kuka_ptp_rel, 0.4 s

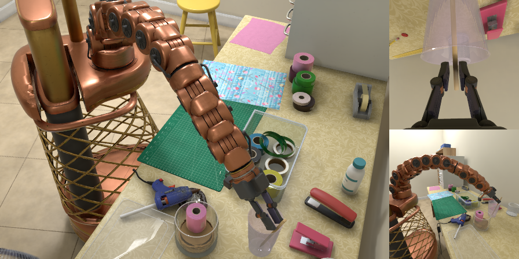R joints 92 22 -9 12 -148 -7 150, 245 -841 893, 28 -67 -68, 92 39 0, 17. Torso joints 560. Camera -154 -1321 1770, 27 67 -69, 93 -37 0

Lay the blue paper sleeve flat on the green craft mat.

PTP_REL {A1 -0.04, A2 0.05, A3 0.03, A4 -0.04, A5 -0.14, A6 0.00, A7 0.08}
GRIP(29.9)
